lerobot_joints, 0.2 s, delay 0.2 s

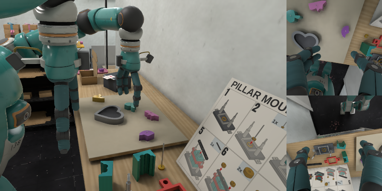R joints 26 123 34 120 134 -98 -39, 330 -290 230, 0 0 -100, 0 100 0, 126, tips 0 -75 146, 12 74 147, -12 74 147. L joints 137 36 -82 79 -67 94 -3, 497 -37 170, 0 0 -100, 25 -97 0, 79, tips 0 53 146, 12 -43 145, -12 -43 145. Torso joints 387. Base. Camera 375 -671 437, 24 89 -38, 97 -24 5
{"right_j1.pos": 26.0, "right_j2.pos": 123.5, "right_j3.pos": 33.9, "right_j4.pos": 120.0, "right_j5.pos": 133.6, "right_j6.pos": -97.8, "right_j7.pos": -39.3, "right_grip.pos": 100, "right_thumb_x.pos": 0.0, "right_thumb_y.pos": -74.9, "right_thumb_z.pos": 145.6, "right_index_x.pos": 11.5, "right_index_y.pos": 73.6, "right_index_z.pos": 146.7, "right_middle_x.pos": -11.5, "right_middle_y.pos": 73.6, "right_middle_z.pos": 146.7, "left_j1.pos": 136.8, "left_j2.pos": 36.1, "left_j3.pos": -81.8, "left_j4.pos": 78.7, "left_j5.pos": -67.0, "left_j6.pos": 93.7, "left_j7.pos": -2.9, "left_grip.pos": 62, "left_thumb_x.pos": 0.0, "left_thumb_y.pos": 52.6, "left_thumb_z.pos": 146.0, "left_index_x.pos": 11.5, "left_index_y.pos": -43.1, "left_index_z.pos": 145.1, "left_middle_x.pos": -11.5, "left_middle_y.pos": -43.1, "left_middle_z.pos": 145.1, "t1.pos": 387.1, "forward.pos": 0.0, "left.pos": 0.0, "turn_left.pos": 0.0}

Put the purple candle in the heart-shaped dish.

{"right_j1.pos": 26.0, "right_j2.pos": 123.4, "right_j3.pos": 33.9, "right_j4.pos": 119.9, "right_j5.pos": 133.6, "right_j6.pos": -97.8, "right_j7.pos": -39.4, "right_grip.pos": 100, "right_thumb_x.pos": 0.0, "right_thumb_y.pos": -74.9, "right_thumb_z.pos": 145.6, "right_index_x.pos": 11.5, "right_index_y.pos": 73.6, "right_index_z.pos": 146.8, "right_middle_x.pos": -11.5, "right_middle_y.pos": 73.6, "right_middle_z.pos": 146.8, "left_j1.pos": 133.2, "left_j2.pos": 29.2, "left_j3.pos": -84.8, "left_j4.pos": 68.6, "left_j5.pos": -70.2, "left_j6.pos": 90.3, "left_j7.pos": 0.6, "left_grip.pos": 40, "left_thumb_x.pos": 0.0, "left_thumb_y.pos": 38.5, "left_thumb_z.pos": 136.5, "left_index_x.pos": 11.5, "left_index_y.pos": -28.9, "left_index_z.pos": 130.5, "left_middle_x.pos": -11.5, "left_middle_y.pos": -28.9, "left_middle_z.pos": 130.5, "t1.pos": 387.1, "forward.pos": 0.0, "left.pos": 0.0, "turn_left.pos": 0.0}
